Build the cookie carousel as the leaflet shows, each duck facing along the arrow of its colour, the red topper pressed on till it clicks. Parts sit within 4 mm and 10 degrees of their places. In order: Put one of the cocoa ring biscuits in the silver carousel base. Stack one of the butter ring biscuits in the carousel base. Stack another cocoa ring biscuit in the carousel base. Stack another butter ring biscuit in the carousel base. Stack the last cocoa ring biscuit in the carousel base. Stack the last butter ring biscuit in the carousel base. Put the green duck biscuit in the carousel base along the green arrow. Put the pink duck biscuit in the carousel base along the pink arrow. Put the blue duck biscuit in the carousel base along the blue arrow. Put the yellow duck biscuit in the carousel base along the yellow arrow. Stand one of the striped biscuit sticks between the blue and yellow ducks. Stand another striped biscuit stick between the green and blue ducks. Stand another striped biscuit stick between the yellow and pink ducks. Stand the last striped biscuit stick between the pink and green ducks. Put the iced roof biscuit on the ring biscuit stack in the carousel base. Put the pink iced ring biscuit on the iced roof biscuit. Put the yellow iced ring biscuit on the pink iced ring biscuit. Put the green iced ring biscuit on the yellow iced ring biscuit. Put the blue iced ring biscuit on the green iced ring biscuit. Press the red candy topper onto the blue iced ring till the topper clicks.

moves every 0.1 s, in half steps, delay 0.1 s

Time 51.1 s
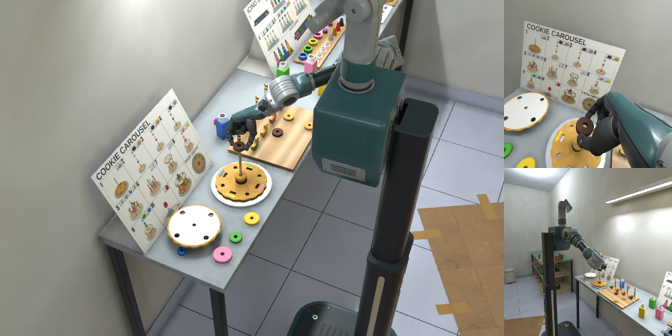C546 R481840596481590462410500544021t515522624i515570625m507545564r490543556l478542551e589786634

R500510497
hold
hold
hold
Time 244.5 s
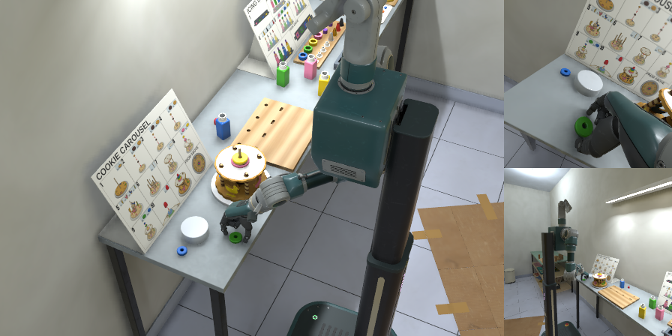C546 R477882542491598481410500544031t515515625i515578626m506543574r490540566l479539560e581827572

Rt500504500i500495500
Rt500504500i500495500
Rt500505500i500495500
Rt499505500i499495500
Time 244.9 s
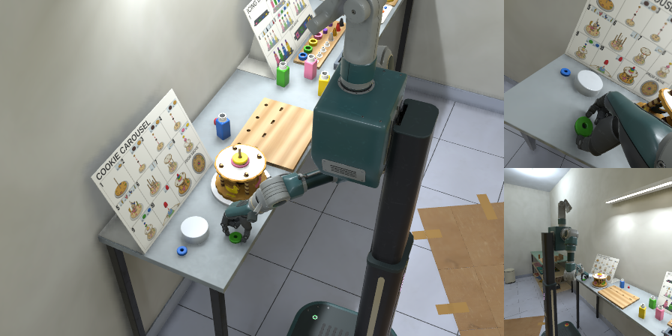C546 R478882542491598481410500544023t515520625i516573626m506543574r490540566l479539560e581827572

Rt500501499i500498499
Rt500505499i500494499m500500499r500500499l500500499
Rt501509498i501491498m500500497r500500497l501500497
hold
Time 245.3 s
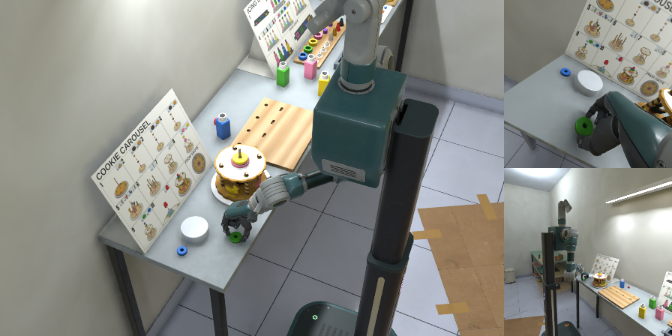C546 R478882542491598481410500544021t515521624i515570625m506543574r490540565l479539559e581827572

R500488500t501509498i501491498m500500497r500500497l501500497
R500468503m500500497r500500497l500500498
R502444511t500508499m500500497l500500498e503498521
R504422526m500500497r500500497l500500498e502496533
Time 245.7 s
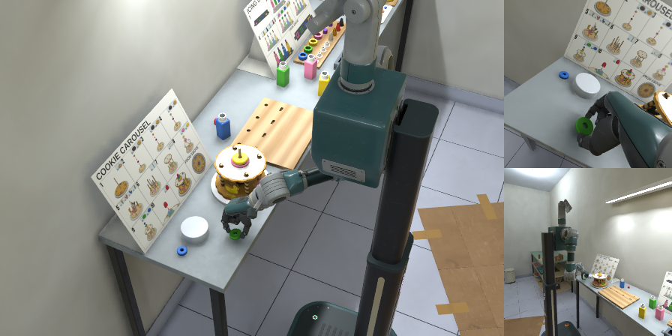C546 R478877543491598481410500544018t516523624i515569625m506544569r491540561l479539556e581827573

R504408536e500494534
R503402540m500500497r499501497l500501498e496494532
R504402541e489496533
R504404544m500500497l500501498e486496536
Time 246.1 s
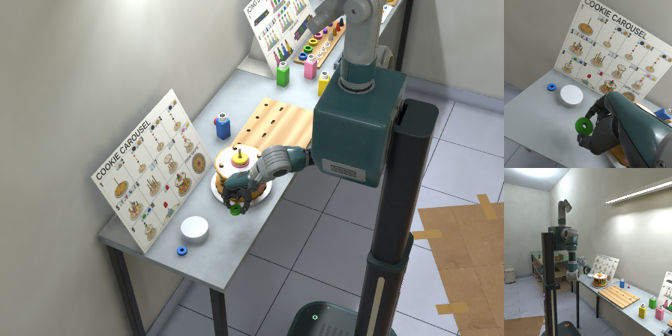C546 R478857551491598481410500544017t515524624i515568625m506544566r490541558l479540553e582826580

R504410554t501508499i501492499m500501498r500501498e484492543
R506422569e489488552
R509440584t500508498m500501499r500501499l500501499e501482562
R513460595e514472569
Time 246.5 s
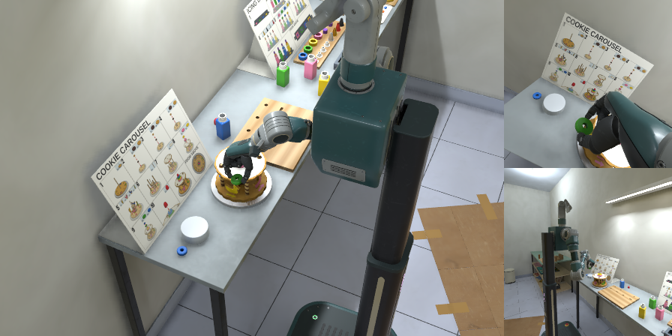C546 R480838565491598481410500544017t516524624i515568625m506544563r490542556l478541552e579824589

R512478600
R512492603
R511502602
R511506599
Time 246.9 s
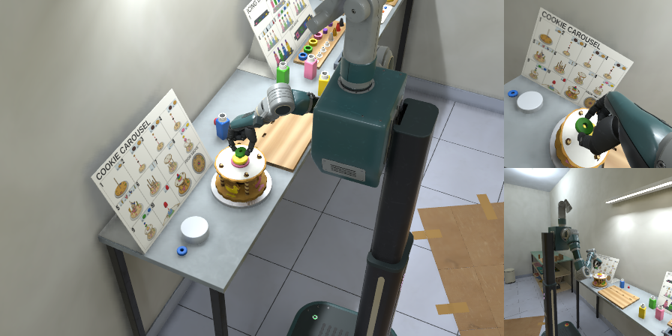C546 R483835588491598481410500544016t515525624i515568625m506545563r490542556l478542551e584817604

R508510577
R504512541
R500512516
R498508504
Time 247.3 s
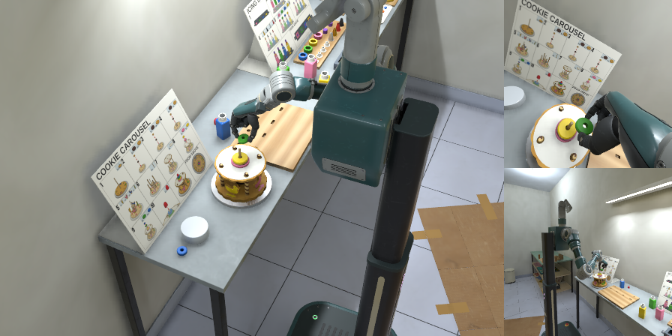C546 R484837602491598481410500544016t515525624i515568625m506545563r490542556l478542551e590810612

hold
R502500499
hold
hold
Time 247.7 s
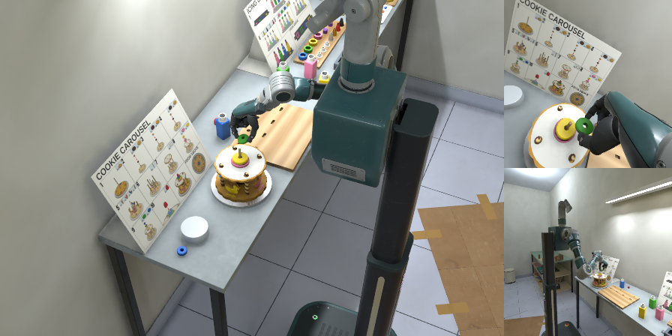C546 R484838603491598481410500544016t515525624i515568625m506545563r490542556l478542551e590810612

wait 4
R502500496
hold
hold
hold
R500498494
R498498491
R495500488
R497500487
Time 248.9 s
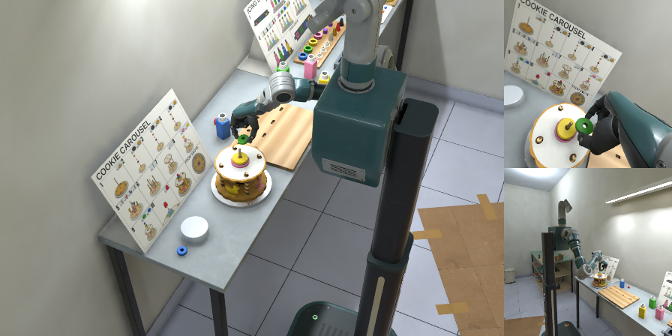C546 R484838602491598481410500544016t515525624i515568625m506545563r490542556l478542551e590810611

R497500487
R497500487
R497500487
R497500487
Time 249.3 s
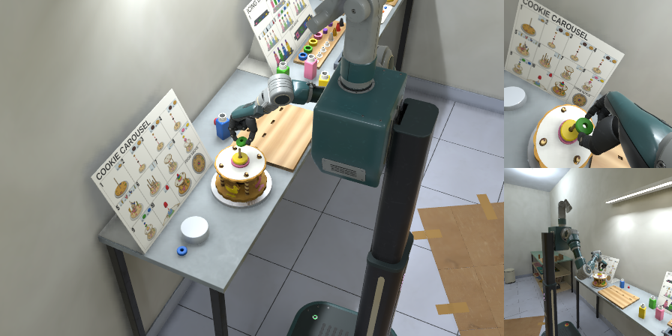C546 R482838600491598481410500544016t515525624i515568625m506545563r490542556l478542551e589811610

R497500487
R497500487
R497502487
R497502487t502507499i501492498r500501500
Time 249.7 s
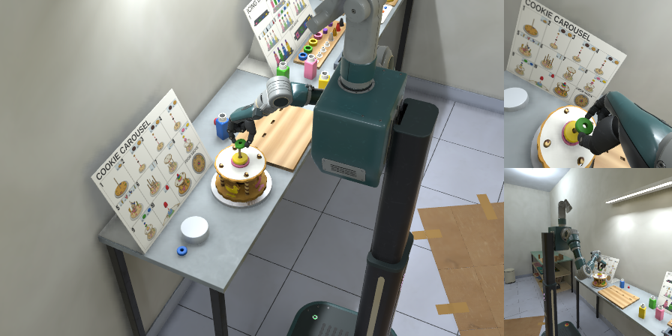C546 R482838597491598481410500544016t515525624i515568625m506545563r490542556l478542551e587813609

R498502491
R500504494
R500506497
R500506497
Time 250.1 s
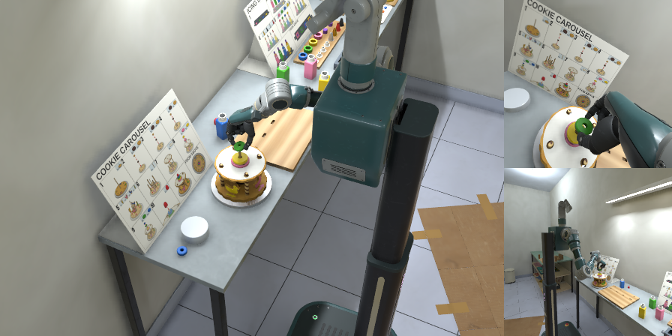C546 R481839596491598482410500544017t516524624i516567625m506545563r490543556l478542551e587813608

R500506497t499507499
R502506496
R502506496
R502506496
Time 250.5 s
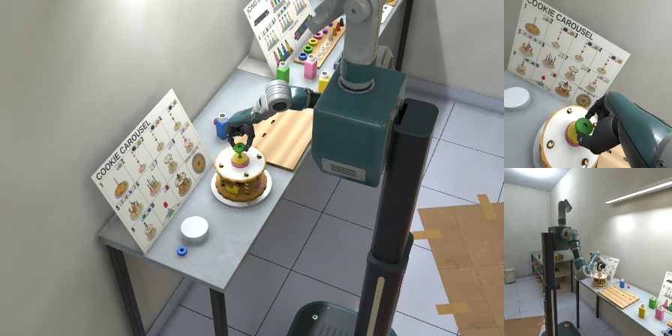C546 R481841596491598481410500544017t515524624i516567625m506545563r490543556l478542551e587814607

hold
hold
hold
R503518497
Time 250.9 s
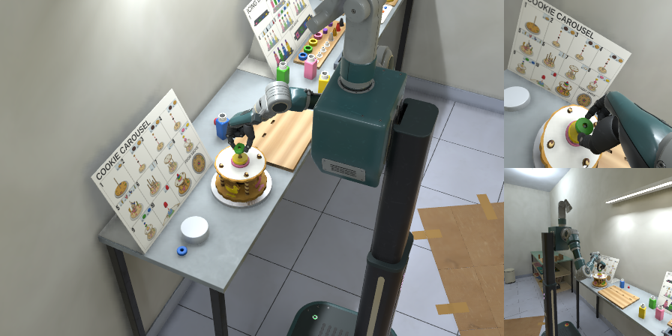C546 R481841596491598481410500544016t515525624i516567625m506545563r490543556l478542551e587814607

R502534499
R500534497
R502524496
R502514496
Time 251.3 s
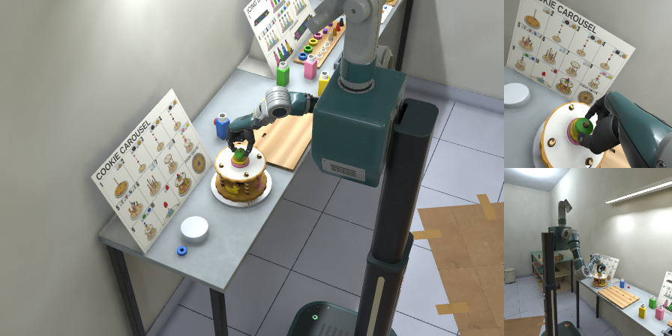C546 R481847596491598481410500544016t515525624i516567625m506545563r490543556l478542551e588814605

hold
hold
hold
Rt501503499i500496499
Rt501500500i500499500
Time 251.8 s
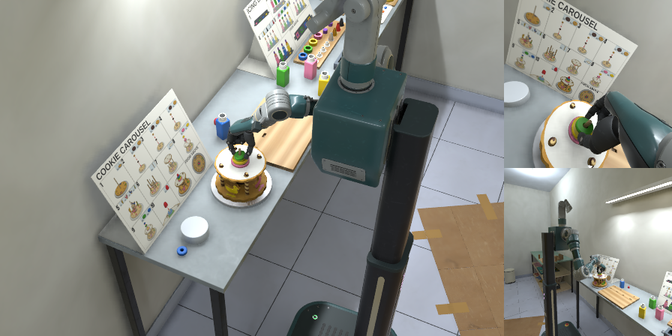C546 R481849596491598481410500544016t515525624i515567625m506545563r490543556l478542551e589815605

Rt500499500i500501500
Rt500498500i501501500
Rt500498500i501502500
Rt500497500i500502500
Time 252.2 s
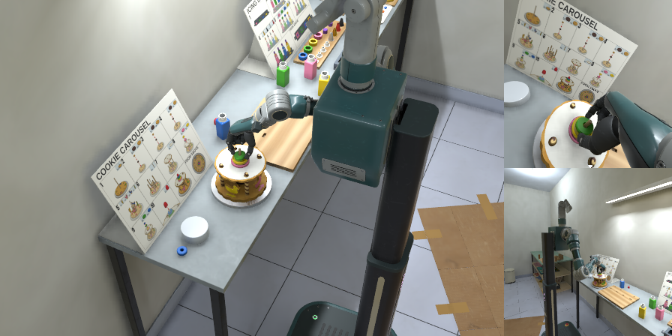C546 R481849596491598481410500544019t515523624i516570626m506545563r490543556l478542551e589815605

Rt500492500i500508500m500499504r500499502l500499503
Rt500492500i499508500m500498507r500498506
Rm500498507r500499505l501498506
Rm500500506r500499503
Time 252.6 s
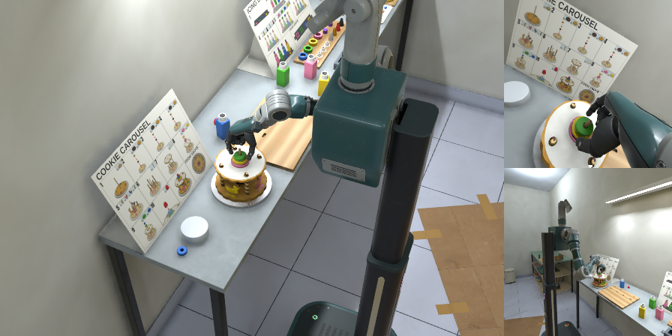C546 R481849596491598481410500544030t515516624i515578626m506543568r490541560l478541554e589815605

Rm500501504r500500502l500500503
Rm500501503r500500502l500500502
R500488500t500504500i500497500r500499504l500500502
R503470503500498500500t501509499i501493499m500500499r500500501l501500500
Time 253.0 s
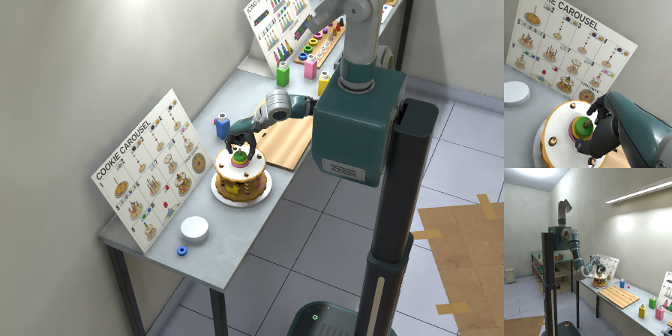C546 R481849596491598481410500544032t515514624i515579626m506544574r490541563l478540558e589815605

R491472484503494500500t500503500i500497500m500500501r500500502l501500501
R469496448504488499500t500498500i500501500m500500501
R452514420504484499500
R446524409504482499500i500502500
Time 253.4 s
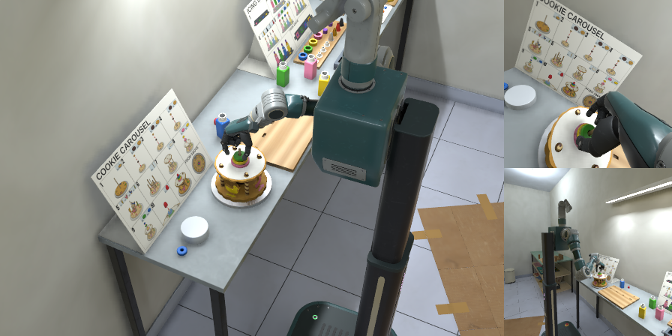C546 R477846589493598483407500538027t515518624i515576625m506544574r490541566l479539559e584816605

R446526409504480499500
R449526409504480499500
R449526409504482499500
R449526409506482500500
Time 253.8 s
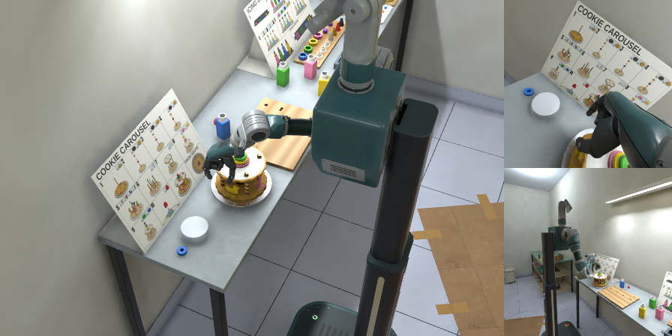C546 R465851570496599485403500524029t515516624i515577625m506544574r490541566l479539560e570822596

R449526410506482500500
R449528410504482499500
R447534411504482499500e431498478
R450538414506480500500e428490490
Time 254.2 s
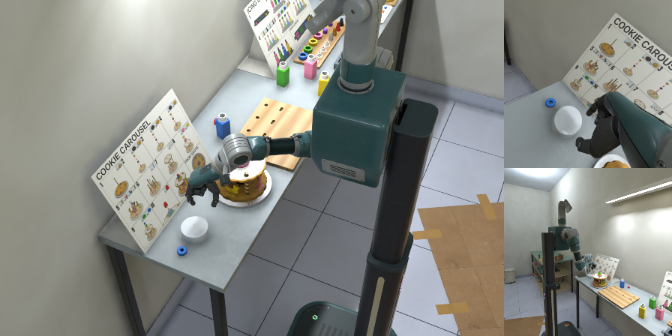C546 R453858550499599489401500510029t515516624i515577625m506544574r490541566l479539560e555825586

R454544421504482502500e436492478
R458552426503482500500
R469548439503486500500
R480536462501490502500
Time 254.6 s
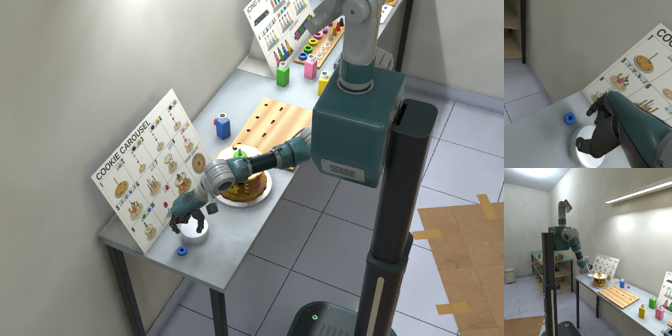C546 R443868534501600493400501496029t515516624i515577625m506544574r490541566l479539560e541824580

R490524479
R498512491
hold
R502500499
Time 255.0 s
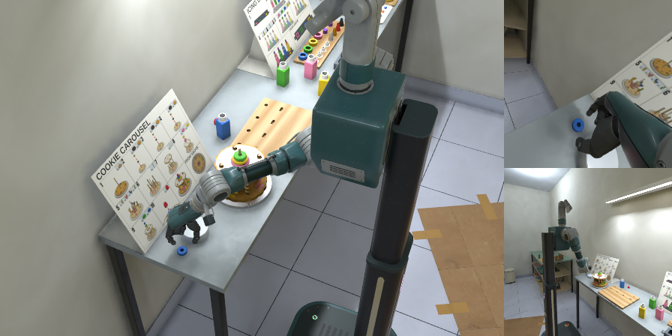C546 R441873530501600493400500493029t515516624i515577625m506544574r490541566l479539560e537823577

hold
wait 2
R496508498
R492520497
R488530495
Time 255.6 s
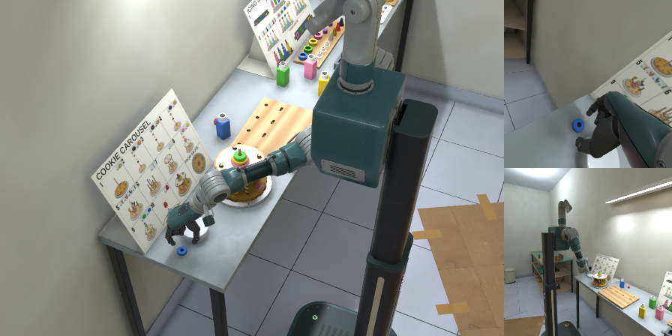C546 R440874530500600493400500493029t515516624i515577625m506544574r490541566l479539560e537823576

R488534495
R493528495
R500522497
hold
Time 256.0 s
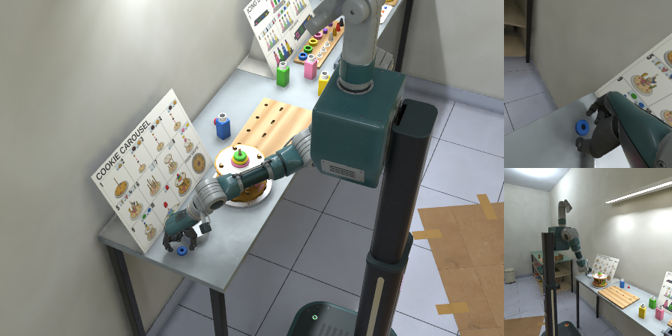C546 R438881529501600493400500493029t515516624i515577625m506544574r490541566l479539560e535823574

R502504499
hold
Rt500505500i500495500
hold
Rt500505500i500495500
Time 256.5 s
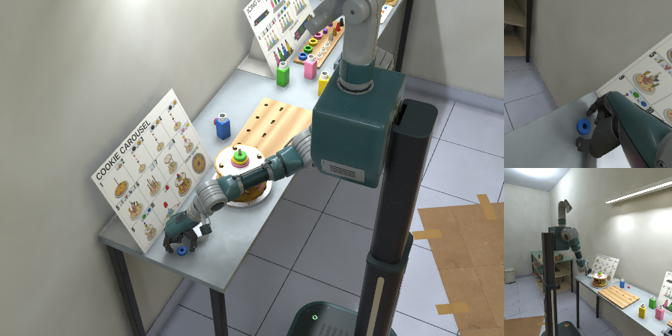C546 R438882529500600493400500493028t515517624i515576625m506544574r490541566l479539560e535823573

Rt500504500i500495500
Rt500504500i500495500
Ri500495500
Rt500504500i500495500
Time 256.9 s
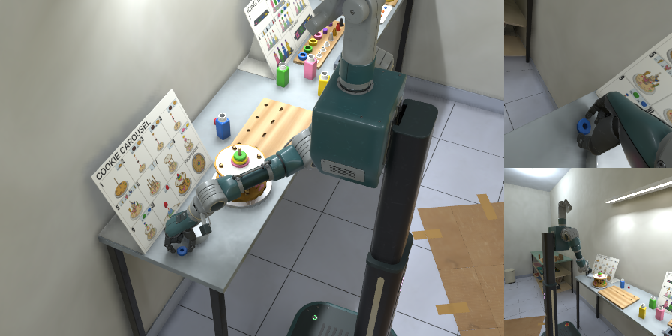C546 R438882529500600493400500493019t515523624i515570625m506544574r490541566l479539560e535823573

Rt500504500i500495500
Rt500499500i500499500
Rt500504499i500495498m500500499l500500499
Rt501508498i501491497m500500497r500500497l500500497
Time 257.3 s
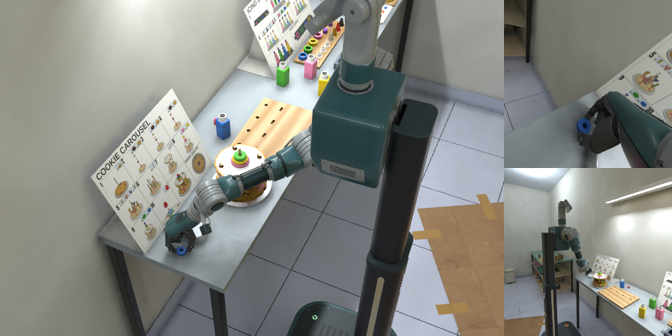C546 R438882529500600493400500493016t515525625i515567626m506544574r490541566l479539560e535823573

Rt501509498i501492498
R503488500m500500497r500500497l501500497
R504470502m500500497r500500497l501501498
R509450513m500500497l501501498
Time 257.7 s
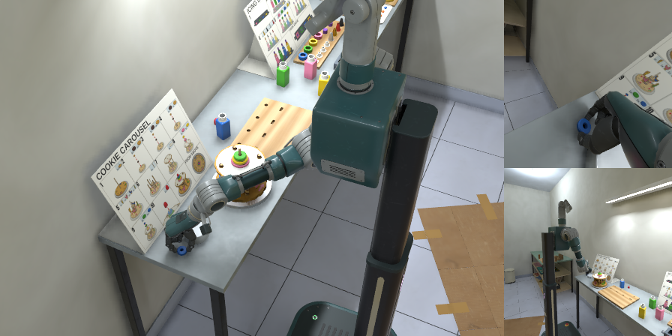C546 R438881529500600493400500493014t515526624i516565625m506544571r490540563l479539557e535823574

R518430527m500500497r500500497l500500498
R524416537
R526412543t500507499i500493499m500500497r500501497l500500498e513492552
R526412546
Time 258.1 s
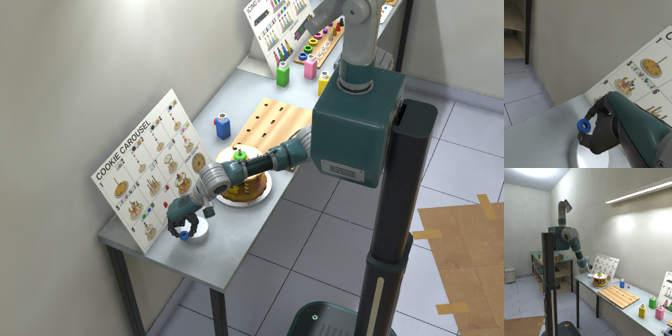C546 R441867535500600493400500493013t515527624i516564625m506544568r490540560l479540554e539823580

R528412548t500508499i501492498m500500497r499501498l500501498
R531416552
R535424559t501509498i501491498m500501498r500501498
R539436567
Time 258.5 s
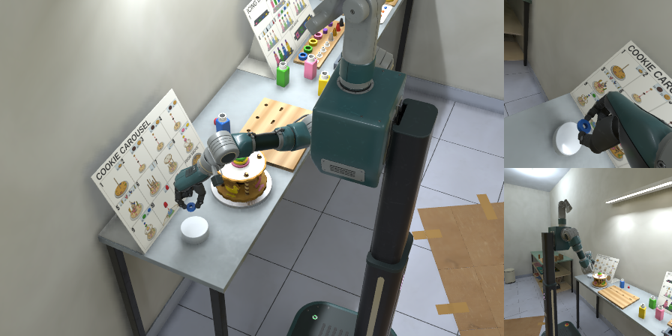C546 R447848546500600493400499493012t515527624i515564625m507544564r490541557l479541552e542821591

R544448576
R548462580
R550474583
R550484586
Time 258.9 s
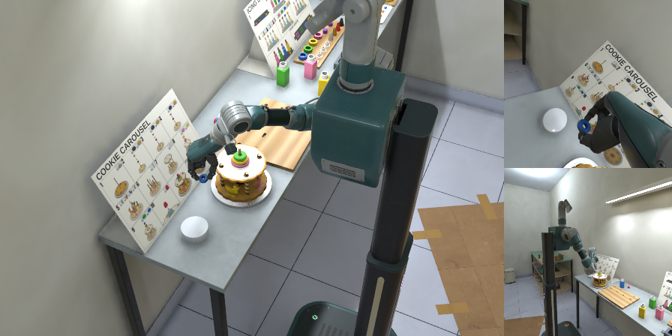C546 R457836563500600493400499493012t515528624i515563626m507545563r490542556l479541551e550817604

R551494588
R551500588
R551502588
R549504585
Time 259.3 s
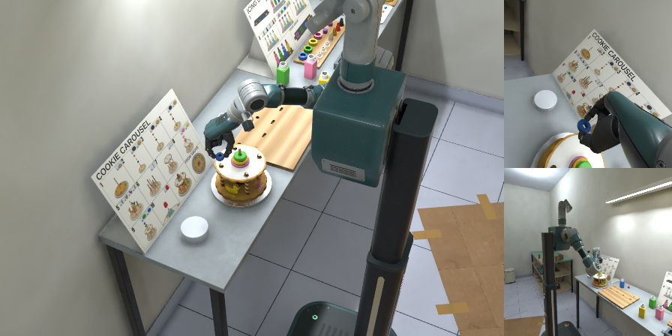C546 R468835583500600493400500493011t515528624i515563626m507545563r490542556l479541551e566810617

R546508579
R538510560502500499500
R524510532
R512508511
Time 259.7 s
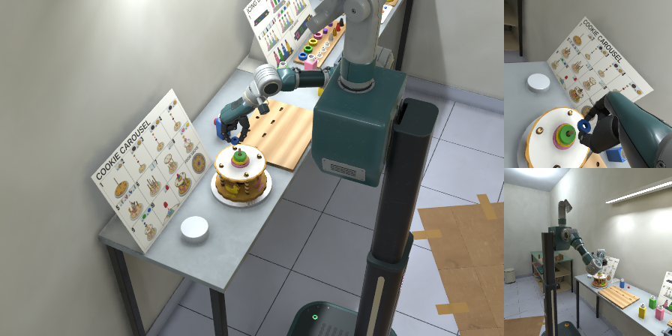C546 R478836600500600493400500493011t515528624i515563626m507545563r490542556l479541551e581800626

R507506502
hold
hold
hold
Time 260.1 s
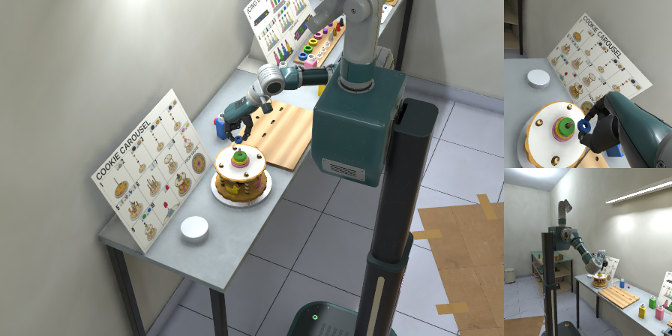C546 R480838602501600493400500493011t515528624i515563626m507545563r490542556l479541551e583798627

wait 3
R502500496
R502500490
R502500487
R503500485
R503502485
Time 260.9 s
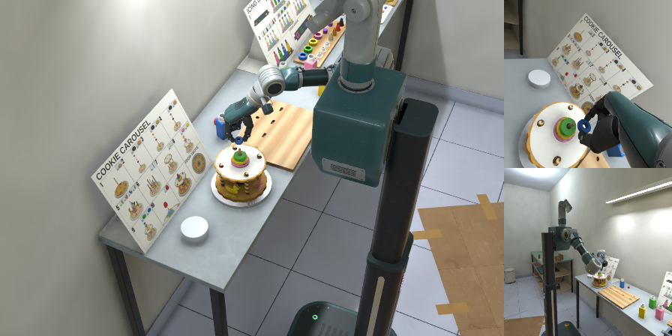C546 R480838600501600493400500493011t515528624i515563626m507545563r490542556l479541551e583799627

R504502486
R502500487
R502500487
R501500486
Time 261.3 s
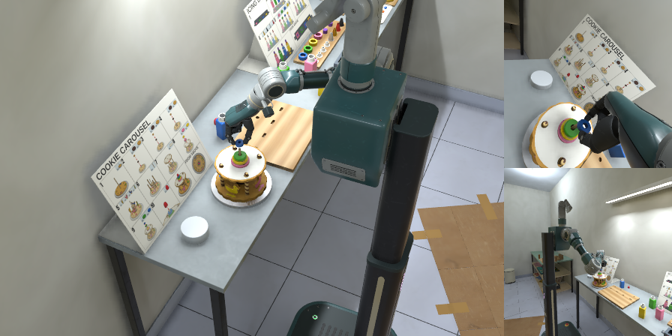C546 R480838598501600493400500493011t515528624i515563626m507545563r490542556l479541551e583800626

R504502486
R504504489
R502506493
R500506497
